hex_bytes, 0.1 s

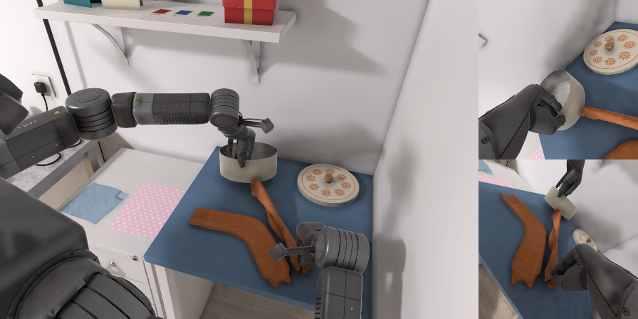R 147 636 477, -1 100 10, -6 -10 99, 0, tips 14 40 125, 20 51 126, 5 50 126, -13 47 122, -27 49 110. L 13 574 756, -6 99 -11, -41 -12 -90, 0, tips 16 -40 123, 21 -53 125, 4 -51 125, -12 -62 121, -28 -50 109. Base. Camera 681, 0 60 80, 100 0 0

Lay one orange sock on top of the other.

800800800800800800FFF8008008008008008008008008008008008008008008008037C078879D7FF7FDFFD800800800800800800800800800800800800800800800800800800
